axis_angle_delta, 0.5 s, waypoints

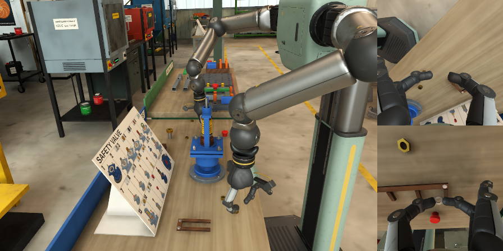R 416 -292 818, -14 2 -99, -15 -99 0, 12, tips 0 -18 129, 23 87 142, 0 12 130, -23 88 140. L 401 402 875, 0 -1 -100, 82 58 0, 27, tips 0 24 129, 23 -103 129, 0 -21 131, -23 -102 130. Base. Camera 586 1058 1434, -6 -91 -40, -100 8 -4

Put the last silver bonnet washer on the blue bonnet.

right position: 7.9 11.1 6.0; rotation: 0.00 0.01 1.00 10.7; gripper: 0.0; thumb: 0.0 0.4 -0.2; index: 0.0 0.5 -0.3; middle: 0.0 -0.5 -0.3; ring: 0.0 -0.6 0.4
left position: 0.1 0.1 -0.1; rotation: -0.96 0.29 -0.05 0.1; gripper: 2.7; thumb: 0.0 0.0 0.0; index: 0.0 0.0 0.0; middle: 0.0 0.1 0.0; ring: 0.0 -0.1 -0.1
base: 0.0 0.0 0.0
